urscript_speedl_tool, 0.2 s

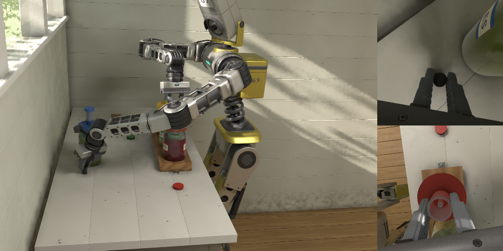R -24 517 1558, 7 97 -25, -96 0 -29, 30. L -365 715 1441, -37 87 34, 68 0 73, 19. Base. Camera 750, 2 34 94, 100 -5 0

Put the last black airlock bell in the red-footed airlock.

speedl(in_tool([0.004, 0.002, 0.000, -0.02, 0.01, -0.01]), a=5) # right
rq_move(138) # right
speedl(in_tool([0.026, -0.001, -0.044, -0.01, 0.00, 0.04]), a=5) # left
rq_move(222) # left
set_base([0.000, 0.000, 0.00])
